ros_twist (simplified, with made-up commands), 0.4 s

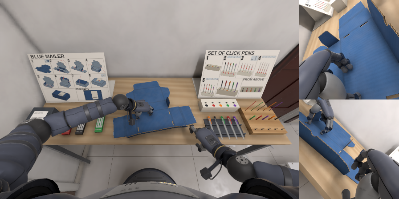R 313 -209 85, 29 11 -95, 89 34 31, 29, tips 16 16 107, 16 78 108, 6 44 74, -10 40 66, -21 39 60. L 473 32 18, 5 2 -100, -38 92 0, 53, tips 15 -13 125, 24 -81 125, 7 -80 125, -10 -40 66, -21 -39 59. Base. Head 0 54. Camera 119 0 671, 59 0 -81, 0 -100 0

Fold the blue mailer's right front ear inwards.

right_twist: {linear: {x: 0.000, y: 0.000, z: 0.000}, angular: {x: 0.00, y: 0.00, z: 0.00}}
right_gripper: {position: 0.085}
right_thumb: {thumb_x: -0.002, thumb_y: -0.069, thumb_z: 0.042}
right_index: {index_x: 0.012, index_y: 0.067, index_z: 0.042}
right_middle: {middle_x: -0.001, middle_y: 0.130, middle_z: 0.128}
right_ring: {ring_x: 0.000, ring_y: 0.000, ring_z: 0.000}
right_little: {little_x: 0.000, little_y: 0.000, little_z: 0.000}
left_twist: {linear: {x: 0.000, y: 0.000, z: 0.000}, angular: {x: 0.00, y: 0.00, z: 0.00}}
left_gripper: {position: 0.052}
left_thumb: {thumb_x: 0.000, thumb_y: 0.000, thumb_z: 0.000}
left_index: {index_x: 0.000, index_y: 0.000, index_z: 0.000}
left_middle: {middle_x: 0.000, middle_y: 0.000, middle_z: 0.000}
left_ring: {ring_x: 0.000, ring_y: 0.000, ring_z: 0.000}
left_little: {little_x: 0.000, little_y: 0.000, little_z: 0.000}
cmd_vel: {linear: {x: 0.000, y: 0.000}, angular: {z: 0.000}}
head: {pan: 0.00, tilt: 0.00}
